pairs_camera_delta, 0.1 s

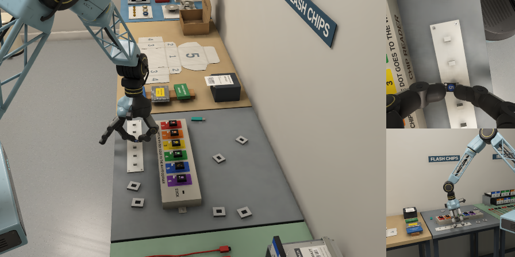R -202 41 1306, -2 89 46, -100 -6 8, 10, tips 0 -19 158, 30 114 166, 0 15 161, -30 115 165. Camera 899, 1 -78 -62

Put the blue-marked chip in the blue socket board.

position x=+23 y=+2 z=-21 rotation rx=+1.3 ry=+18.1 rz=+14.3 grip=-10 thumb thumb_x=+0 thumb_y=+3 thumb_z=-1 index index_x=+0 index_y=-3 index_z=+2 middle middle_x=+0 middle_y=-3 middle_z=-2 ring ring_x=+0 ring_y=-2 ring_z=+1
